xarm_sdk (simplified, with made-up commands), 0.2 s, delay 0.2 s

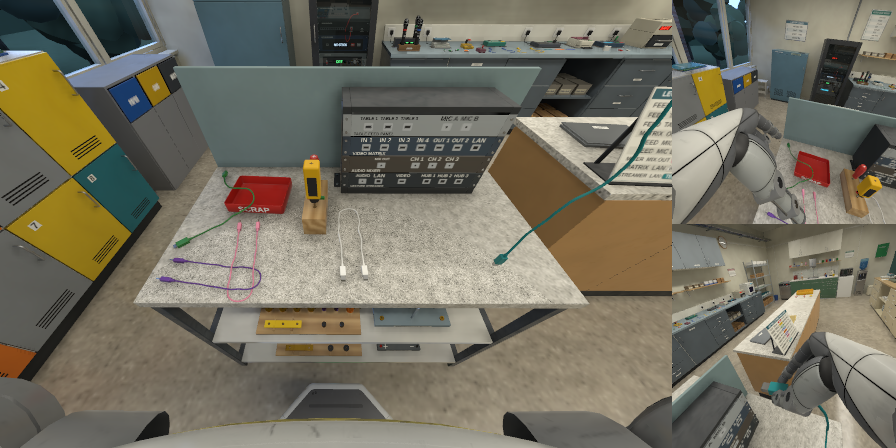R 518 -421 1426, 67 5 -74, 7 -100 0, 4, tips 16 36 135, 18 63 135, 7 49 68, -11 47 60. L 417 423 1368, 32 -56 -77, -86 -50 1, 74, tips 9 10 133, 17 -112 134, 6 -47 80, -11 -43 72. Base. Head 0 48. Camera 132 1 1411, 67 0 -74, 0 -100 0
right.set_servo_cartesian([517.9, -421.2, 1425.8, -179.9, -41.9, 3.7])
right.set_gripper_position(29)
right.move_thumb(16.1, 35.9, 134.6)
right.move_index(17.6, 62.6, 135.3)
right.move_middle(7.2, 48.6, 67.7)
right.move_ring(-11.0, 46.8, 60.3)
left.set_servo_cartesian([417.2, 422.7, 1367.6, 179.6, -39.8, -59.6])
left.set_gripper_position(603)
left.move_thumb(8.7, 10.1, 133.0)
left.move_index(16.8, -112.1, 134.2)
left.move_middle(6.4, -47.3, 80.2)
left.move_ring(-10.9, -43.2, 71.7)
base.move(0.0, 0.0, 0.0)
head.move(0.1, 47.9)

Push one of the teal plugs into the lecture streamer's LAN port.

right.set_servo_cartesian([512.3, -421.1, 1430.1, -180.1, -40.6, 19.9])
right.set_gripper_position(0)
right.move_thumb(22.1, 51.9, 129.6)
right.move_index(20.6, 45.6, 128.3)
right.move_middle(7.2, 48.6, 67.8)
left.set_servo_cartesian([416.4, 422.1, 1368.1, 179.7, -39.8, -59.7])
left.set_gripper_position(605)
left.move_thumb(8.8, 10.0, 133.1)
left.move_index(17.0, -112.4, 134.8)
left.move_ring(-11.0, -43.2, 71.6)
base.move(0.0, -0.1, 0.0)
head.move(0.1, 47.7)
